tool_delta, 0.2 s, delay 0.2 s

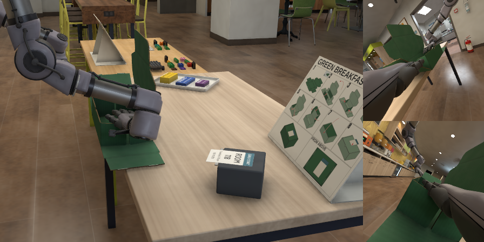R -184 532 1237, -29 86 43, -21 -49 85, 30, tips 57 103 75, 30 143 97, 5 153 102, -20 145 97, -44 122 85. L -399 512 1572, 17 93 -33, -79 33 52, 29, tips 56 -104 74, 30 -143 97, 5 -153 103, -20 -145 97, -44 -122 85. Base. Camera 1345, 0 35 94, 100 -1 0

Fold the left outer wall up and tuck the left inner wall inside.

R504498511500503502499t499500501i500500500m500500500r500500500l501500501 L516445484496510528501t500500500i500499499m500498499r500501500l500500500 B500500500
